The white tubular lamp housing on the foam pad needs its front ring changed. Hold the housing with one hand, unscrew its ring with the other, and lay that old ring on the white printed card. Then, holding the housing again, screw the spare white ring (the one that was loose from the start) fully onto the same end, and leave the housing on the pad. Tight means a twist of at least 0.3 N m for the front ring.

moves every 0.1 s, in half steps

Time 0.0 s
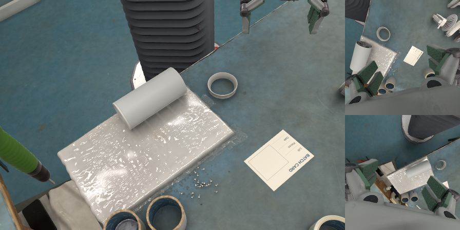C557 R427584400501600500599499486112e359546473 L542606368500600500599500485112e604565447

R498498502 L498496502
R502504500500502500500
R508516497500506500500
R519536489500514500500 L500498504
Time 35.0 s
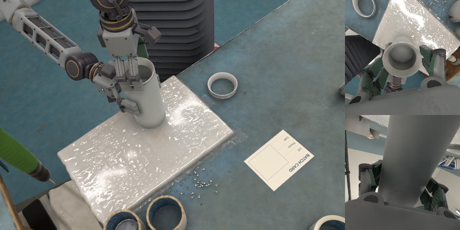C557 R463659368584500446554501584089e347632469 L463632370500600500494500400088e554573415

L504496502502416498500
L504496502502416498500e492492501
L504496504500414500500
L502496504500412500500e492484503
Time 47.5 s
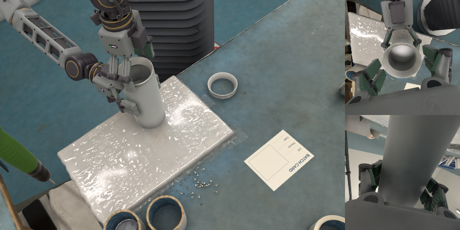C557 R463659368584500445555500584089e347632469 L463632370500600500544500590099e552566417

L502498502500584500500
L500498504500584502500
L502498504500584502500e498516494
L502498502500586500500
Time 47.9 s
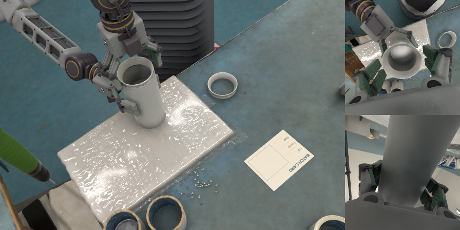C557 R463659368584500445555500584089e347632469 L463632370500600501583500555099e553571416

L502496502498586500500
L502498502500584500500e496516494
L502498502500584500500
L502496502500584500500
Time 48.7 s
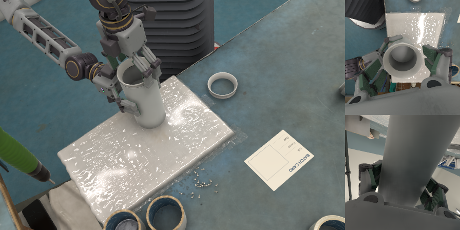C557 R463659368584500445555500584089e347632469 L463632370500600500580500440099e554576414

L502498502500586500500
L502496502500586500500
L500496502500584500500e496508498
L502498502500584500500
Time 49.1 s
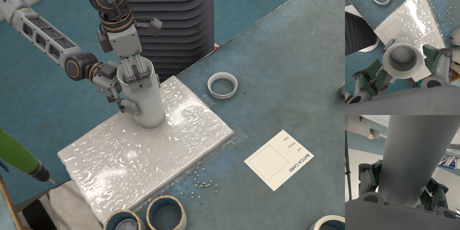C557 R463659368584500445555500584089e347632469 L463632370500600500524500403099e554578414

L502496504500584502500
L502498504500584502500
L502498502500584500500e496510498
L502498502500586500500
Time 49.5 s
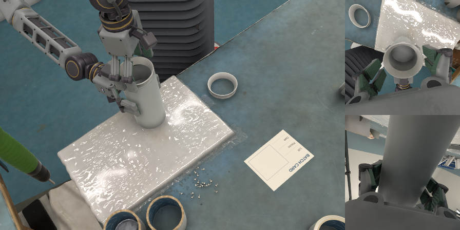C557 R463659368584500445555500584089e347632469 L463632370500600500463500407099e554580413

L502496502500586500500
L502496502500584502500e496508498
L502498502500584502500
L502496502498584500500
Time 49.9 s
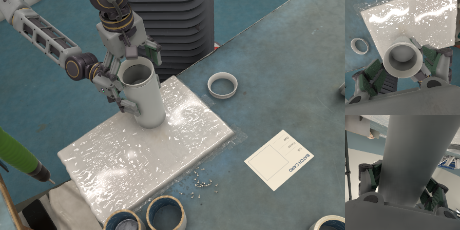C557 R463659368584500445555500584089e347632469 L463632370500600500416500445099e554582413

L502498502498584500500e492510495
L500496502500586500500
L502498502500586500500
L502498502500584502500e496508498
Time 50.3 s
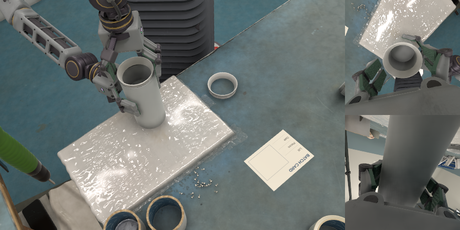C557 R463659368584500445555500584089e347632469 L463632370500600500400500504099e554584413

L502498504500584502500
L502496502500584500500
L502498502500584500500e494508498
L502496502500584500500
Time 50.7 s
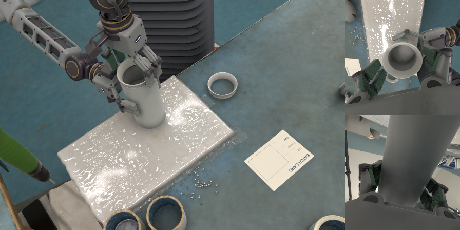C557 R463659368584500445555500584089e347632469 L463632370500600500420500560099e554585412

L502496502500578500500
L502496502500548500500
L502498502
hold
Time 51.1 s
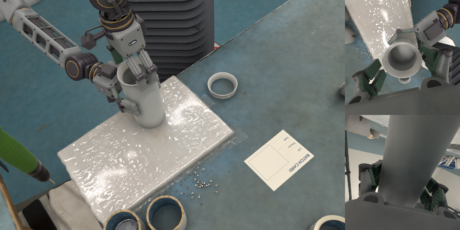C557 R463659368584500445555500584089e347632469 L463632370500600500441500581099e554586412

L502498502500500500481
hold
hold
hold
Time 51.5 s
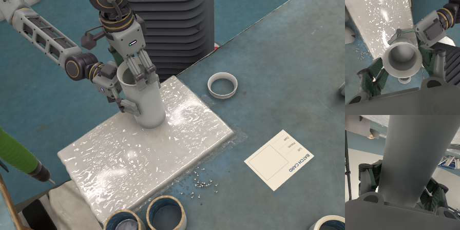C557 R463659368584500445555500584089e347632469 L463632370500600500441500581088e554586412

L500498504500492500500e496490502
L502498504500462500500e494482502
L502498502500432500500
L502498502500418500500e498490502
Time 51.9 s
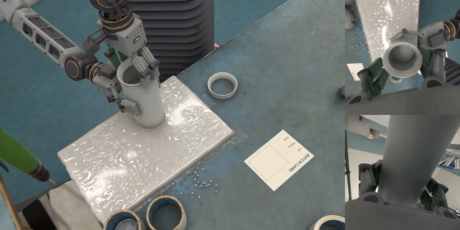C557 R463659368584500446554500584089e347632469 L463632370500600500418500557088e554583413

L502498502500416500500
L502498502500416500500
L502498502500414500500
L502498502500414500500e496490502
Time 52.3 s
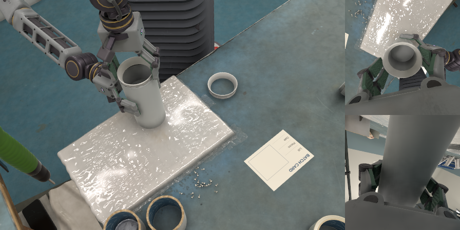C557 R463659368584500446554500584089e347632469 L463632370500600500400500500088e554582413

L502498502500416500500
L502498502500416500500
L502498502500416498500
L502498502500414498500e494492502
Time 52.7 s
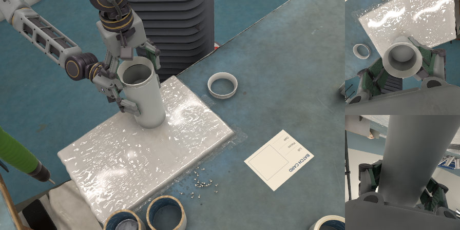C557 R463659368584500446554500584089e347632469 L463632370500600500418500443088e554580413

L504498502500414498500
L504498502500416498500
L504498502500416498500e494492502
L502498502500414500500
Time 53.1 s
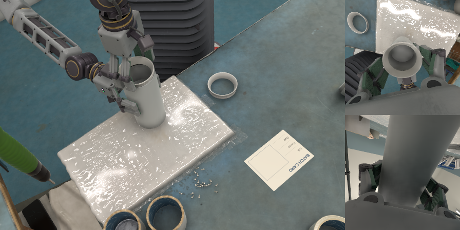C557 R463659368584500446554500584089e347632469 L463632370500600500459500409088e554578414

L502498502500414500500
L502496502500416498500e490490501
L504496502500416498500
L504496502500416500500
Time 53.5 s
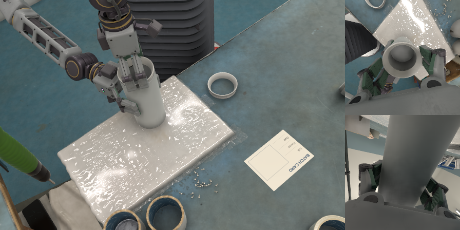C557 R463659368584500446554501584089e347632469 L463632370500600500526500403088e554576414

L504496504500416500500e496492502
L504496504500414500500
L502496504500414500500e492486503
L502496502500416500500
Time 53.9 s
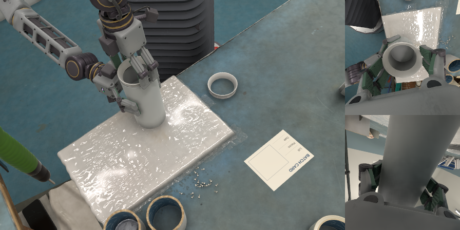C557 R463659368584500446554501584089e347632469 L463632370500600500572500431088e554573415

L502496502500416500500
L502496502500416500500e494492502
L502496504500414500500
L502496504500414500500e494486504
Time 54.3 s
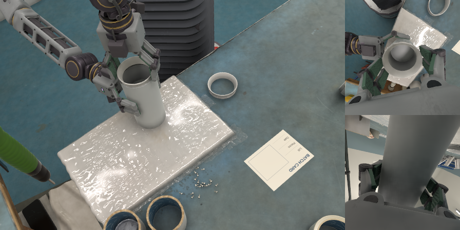C557 R463659368584500446554501584089e347632469 L463632370500600500600500492088e553571416

L502496504500412500500
L502496504500412500500
L502496504500412500500e492488503
L502496504500412500500
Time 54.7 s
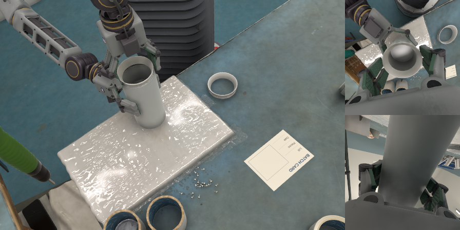C557 R463659368584500446554501584089e347632469 L463632370500600500585500553088e553568417

L502496504500412500500e490484505
L502496504500412500500
L502496504500412500500
L502496502500410500500e483476509
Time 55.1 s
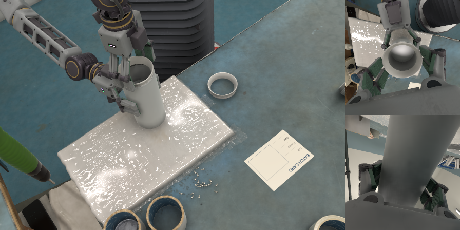C557 R463659368584500446554501584089e347632469 L463632370500600500537500593088e552565418

L502496502500410500500e479464515
L502496502500422500500e477466514
L502496502500454500500
L502496502
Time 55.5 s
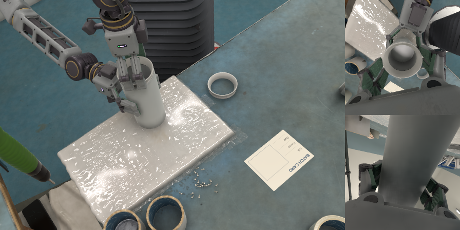C557 R463659368584500446554500584089e347632469 L463632370499600500493500600088e549558421

hold
hold
L502496502500500500511
hold
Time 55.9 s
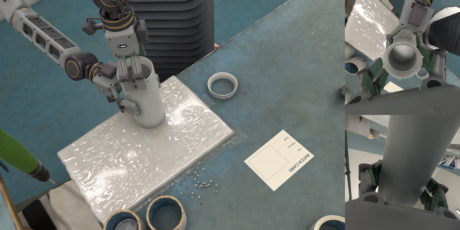C557 R463659368584500445555500584089e347632469 L463632370500600500493500600093e549558421

hold
hold
L502498502500510500500
L502498504500542500500e503524486
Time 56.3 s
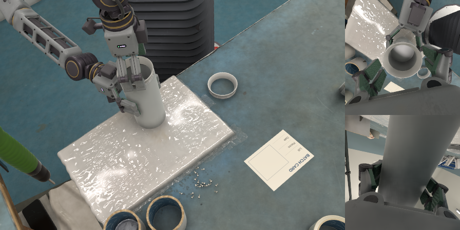C557 R463659368584500445555500584089e347632469 L463632370500600500499500600099e549558421

L502498504500574500500e512550477
L504498502500588500500
L504500502500588500500
L502496502500588500500
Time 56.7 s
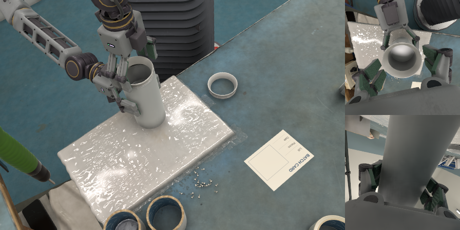C557 R463659368584500445555500584089e347632469 L463632370500600500557500582099e552566418

L500498504500588500500
L500496502500588500500e498516494
L502498502500588502500
L502496502500588500500
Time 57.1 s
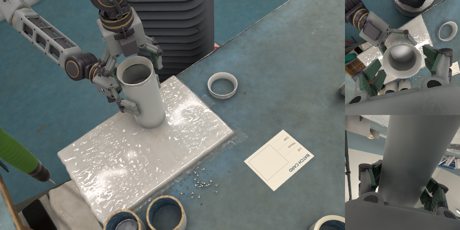C557 R463659368584500445555500584089e347632469 L463632370500600500595500532099e553569416

L502498502500586500500e496516494
L502498502500584500500
L502496502500584502500
L502498504500584502500e498518494
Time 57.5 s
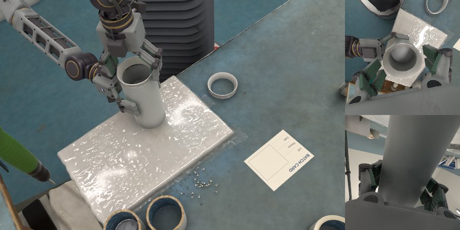C557 R463659368584500445555500584089e347632469 L463632370500600501596500471099e553572415

L502498502500584500500
L502496502498584500500e494512496
L502498502500584500500
L502498502500584500500e496512496
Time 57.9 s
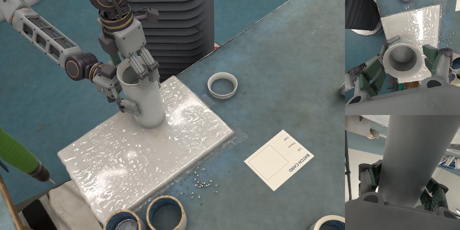C557 R463659368584500445555500584089e347632469 L463632370500600500562500422099e554575415

L502498502500584500500
L502496502500584502500
L502498502500586502500e496512496
L502498502500586500500
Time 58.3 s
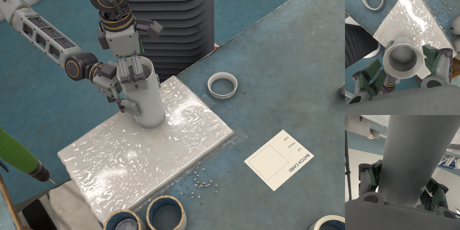C557 R463659368584500445555500584089e347632469 L463632370500600500505500400099e554577414

L500496504500584500500
L502498504500584500500e494514496
L502496502500584502500
L502498502500584502500e498510498
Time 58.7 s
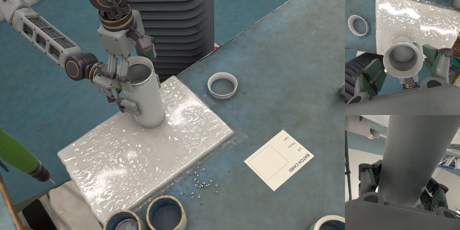C557 R463659368584500445555500584089e347632469 L463632370500600500447500415099e554579414

L502498502500584500500
L502496502498584500500
L500496502500584500500e496510498
L502498502500584500500
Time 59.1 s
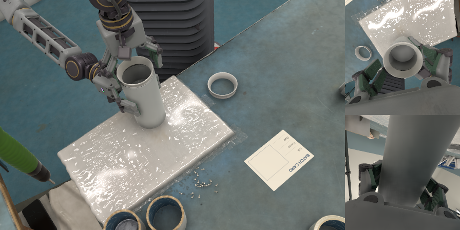C557 R463659368584500445555500584089e347632469 L463632370500600500408500460099e554581413

L502498502500584500500
L502498502500586502500e498510498
L502496502500586502500
L502496502500584500500
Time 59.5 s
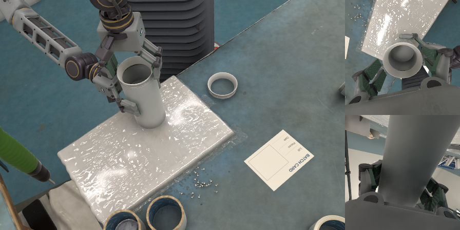C557 R463659368584500445555500584089e347632469 L463632370500600500402500521099e555583413

L502498502500584500500e494508498
L500498502500584500500
L502496504500584502500
L502496504500574502500e496508498
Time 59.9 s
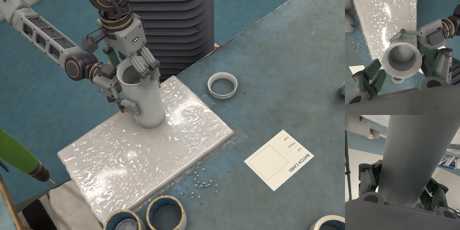C557 R463659368584500445555500584089e347632469 L463632370500600500431500573099e554584412

L502498502500544500500
hold
L502496502
L502496502500500500481
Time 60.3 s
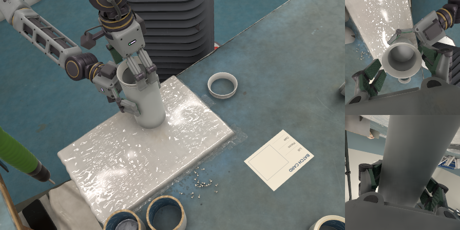C557 R463659368584500445555500584089e347632469 L463632370500600500441500581099e554584412

hold
hold
hold
L502498502500490500500e500494502
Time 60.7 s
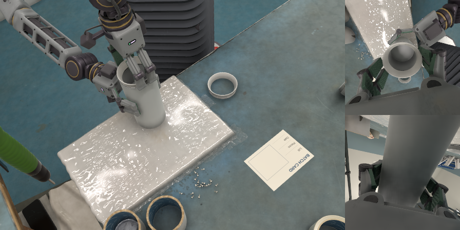C557 R463659368584500445555500584089e347632469 L463632370500600500441500581089e554584412

L502498502500458500500e496486502
L502498502500430500500
L502498502500418500500
L502498502500416500500e496492502
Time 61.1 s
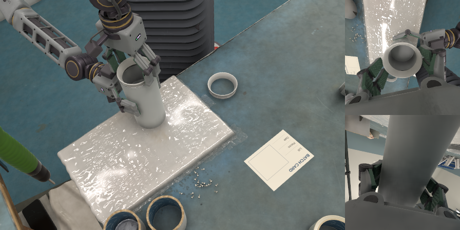C557 R463659368584500446554500584089e347632469 L463632370500600500410500544089e554582413

L502498502500414500500
L502498502500414500500
L502498502500416500500e494494500
L502498502500416500500
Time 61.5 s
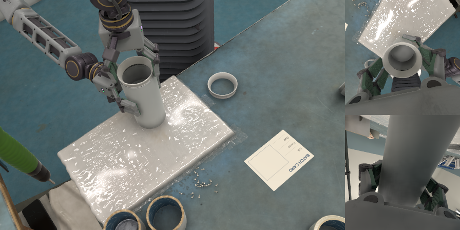C557 R463659368584500446554500584089e347632469 L463632370500600500401500484089e554580413

L502498502500416498500
L502498502500414498500e492492501
L504498502500414498500
L504498502500416498500
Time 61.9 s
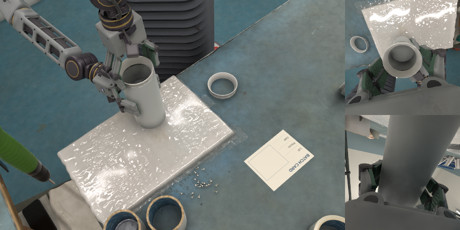C557 R463659368584500446554500584089e347632469 L463631370500600500429500430089e554578414

L504498502500416498500e494492502
L504498502500414498500
L502498502500414498500
L502498502500416500500e492490501
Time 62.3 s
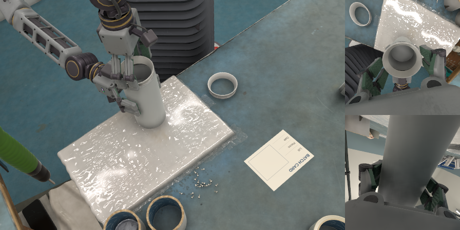C557 R463659368584500446554500584089e347632469 L463631370500600499482500402089e554576414

L502498502502416500500
L504498502502416500500
L504498504500416500500e494490502
L504498504500414500500
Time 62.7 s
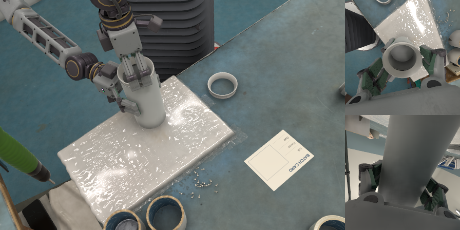C557 R463659368584500446554501584089e347632469 L463631370500600499541499409089e554573415

L502498504502414500500
L502498502502414500500e490492501
L502498502502414500500
L502498504500412500500
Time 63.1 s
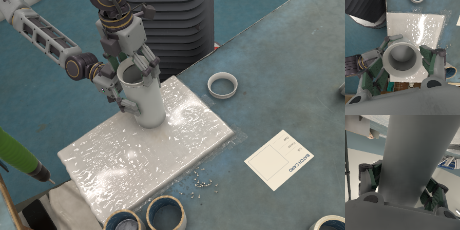C557 R463659368584500446554501584089e347632469 L463631370500600500587500450089e553571416

L502498504500412500500e492486503
L502498502500412500500
L502498502500412500500
L502496504500412500500e492490503
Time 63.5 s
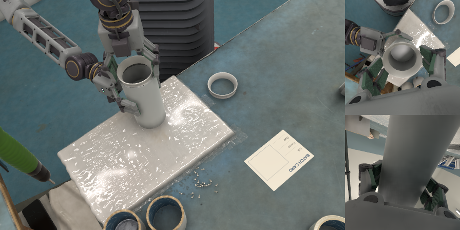C557 R463659368584500446554501584089e347632469 L463631370500600500599500512089e552568417

L502496504500410500500
L502496504500410500500e490484505
L502496502500412500500
L502496502500412500500
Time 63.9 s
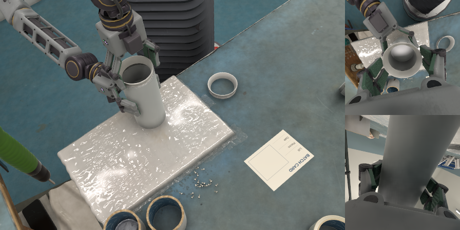C557 R463659368584500446554501584089e347632469 L463631370500600500578500563089e552564418

L502496502500412500500e490486505
L502496504500410500500
L502496504500410500500e487482507
L502496502500412500500e481474511
